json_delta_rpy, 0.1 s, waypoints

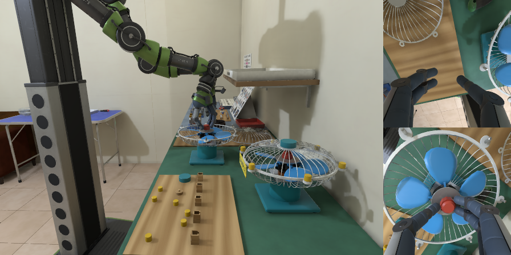R 580 43 160, 10 10 -99, 68 72 14, 25, tips 0 -22 145, 12 21 146, -12 20 147. L 557 267 172, 0 -1 -100, -18 -98 1, 36, tips 0 27 146, 12 -26 146, -12 -26 147. Base. Camera 764 -911 407, -24 94 -25, 97 24 -3

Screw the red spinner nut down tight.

{"right": {"position": {"x": 0.1, "y": 0.3, "z": -0.9}, "rotation": {"roll": 0.0, "pitch": 0.1, "yaw": 24.0}, "grip": 0.27, "thumb": {"thumb_x": 0.0, "thumb_y": -5.0, "thumb_z": 0.0}, "index": {"index_x": 0.0, "index_y": 5.0, "index_z": 0.0}, "middle": {"middle_x": 0.0, "middle_y": 7.0, "middle_z": -1.0}}, "left": {"position": {"x": -0.4, "y": -0.8, "z": -0.3}, "rotation": {"roll": 0.1, "pitch": 0.0, "yaw": 0.0}, "grip": 0.29, "thumb": {"thumb_x": 0.0, "thumb_y": 0.3, "thumb_z": -0.7}, "index": {"index_x": 0.0, "index_y": 0.7, "index_z": 0.1}, "middle": {"middle_x": 0.0, "middle_y": 0.5, "middle_z": -0.2}}, "base": {"forward": 0.3, "left": -0.1, "turn_left": 0.0}}
